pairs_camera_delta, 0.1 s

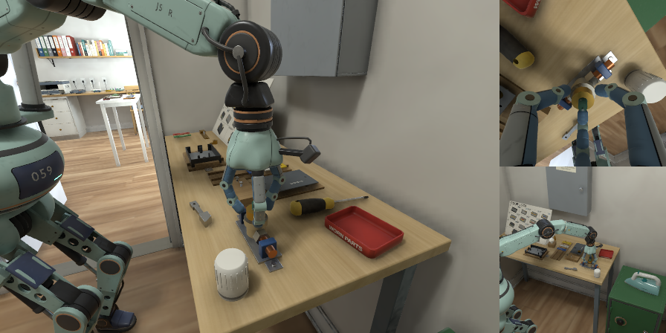R 10 77 417, 3 92 38, -80 25 -55, 43, tips 0 -30 146, 26 15 147, -26 15 146. Camera 296, -3 -92 -38

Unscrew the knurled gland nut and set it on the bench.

position x=+0 y=+0 z=+0 rotation rx=+0.0 ry=-0.2 rz=-0.1 grip=-10 thumb thumb_x=+0 thumb_y=+5 thumb_z=+0 index index_x=-5 index_y=-3 index_z=+0 middle middle_x=+4 middle_y=-2 middle_z=+0
